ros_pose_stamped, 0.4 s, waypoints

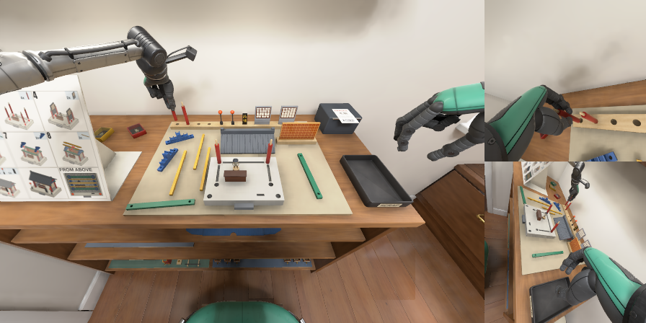R 419 -330 188, 2 1 -100, 64 77 2, 31, tips 15 24 124, 24 69 125, 6 70 125, -10 40 66, -21 39 60. L 738 254 103, 0 0 -100, -87 -49 0, 3, tips 15 -39 124, 24 -56 125, 6 -57 125, -10 -41 57, -21 -40 52. Base. Head 0 33. Camera 196 0 390, 68 0 -73, 0 -100 0
right_pose: {position: {x: 0.4190, y: -0.3301, z: 0.1877}, orientation: {x: 0.342, y: 0.940, z: 0.006, w: 0.006}}
right_gripper: {position: 0.0306}
right_thumb: {thumb_x: 0.0147, thumb_y: 0.0238, thumb_z: 0.1244}
right_index: {index_x: 0.0236, index_y: 0.0690, index_z: 0.1254}
right_middle: {middle_x: 0.0061, middle_y: 0.0696, middle_z: 0.1249}
right_ring: {ring_x: -0.0095, ring_y: 0.0398, ring_z: 0.0663}
right_little: {little_x: -0.0214, little_y: 0.0394, little_z: 0.0595}
left_pose: {position: {x: 0.7375, y: 0.2539, z: 0.1032}, orientation: {x: -0.862, y: 0.507, z: 0.000, w: 0.000}}
left_gripper: {position: 0.0026}
left_thumb: {thumb_x: 0.0154, thumb_y: -0.0390, thumb_z: 0.1244}
left_index: {index_x: 0.0236, index_y: -0.0565, index_z: 0.1253}
left_middle: {middle_x: 0.0056, middle_y: -0.0566, middle_z: 0.1250}
left_ring: {ring_x: -0.0099, ring_y: -0.0406, ring_z: 0.0571}
left_little: {little_x: -0.0214, little_y: -0.0404, little_z: 0.0519}
base: {forward: 0.0000, left: 0.0000, turn_left: 0.000}
head: {pan: 0.000, tilt: 0.570}

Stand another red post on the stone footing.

right_pose: {position: {x: 0.4187, y: -0.3303, z: 0.1878}, orientation: {x: 0.342, y: 0.940, z: 0.006, w: 0.007}}
right_thumb: {thumb_x: 0.0149, thumb_y: 0.0244, thumb_z: 0.1244}
right_index: {index_x: 0.0236, index_y: 0.0692, index_z: 0.1254}
right_middle: {middle_x: 0.0061, middle_y: 0.0700, middle_z: 0.1249}
right_ring: {ring_x: -0.0096, ring_y: 0.0403, ring_z: 0.0658}
right_little: {little_x: -0.0213, little_y: 0.0394, little_z: 0.0596}
left_pose: {position: {x: 0.6925, y: 0.2041, z: 0.1640}, orientation: {x: -0.801, y: 0.598, z: -0.001, w: -0.016}}
left_gripper: {position: 0.0000}
left_thumb: {thumb_x: 0.0159, thumb_y: -0.0486, thumb_z: 0.1211}
left_index: {index_x: 0.0231, index_y: -0.0514, index_z: 0.1238}
left_middle: {middle_x: 0.0063, middle_y: -0.0520, middle_z: 0.1234}
left_ring: {ring_x: -0.0101, ring_y: -0.0427, ring_z: 0.0558}
left_little: {little_x: -0.0213, little_y: -0.0411, little_z: 0.0508}
base: {forward: 0.0000, left: -0.0001, turn_left: 0.000}
head: {pan: -0.001, tilt: 0.569}
